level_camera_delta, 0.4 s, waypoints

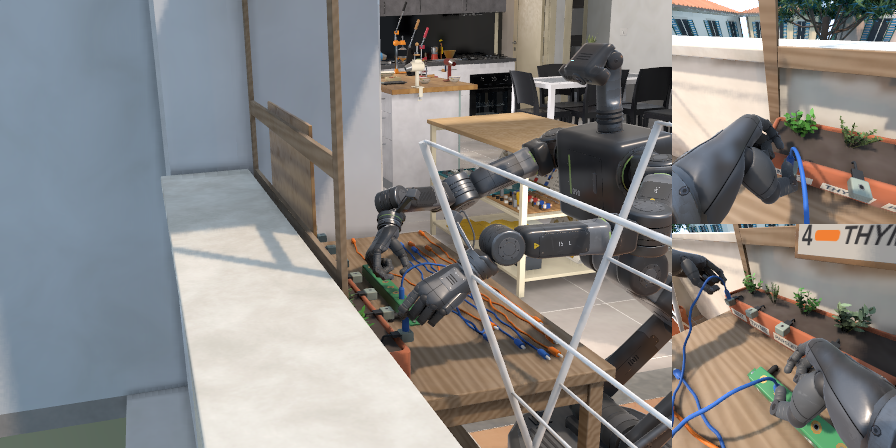R 125 606 1631, 38 80 -46, -79 2 -61, 12, tips 18 28 107, 17 65 108, 7 44 69, -10 41 61, -22 39 56. L 120 559 1302, -50 79 35, 65 8 75, 11, tips 18 -28 106, 18 -65 108, 6 -44 69, -10 -41 62, -21 -39 56. Base. Camera 685, -1 27 96, 100 4 0

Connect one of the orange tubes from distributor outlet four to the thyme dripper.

R484436555524505512499t500500500i500500500m500499505r500500503l500501503 L542476514480504482500t500500500i500500500m500500505r500501504l500500503 B500500500
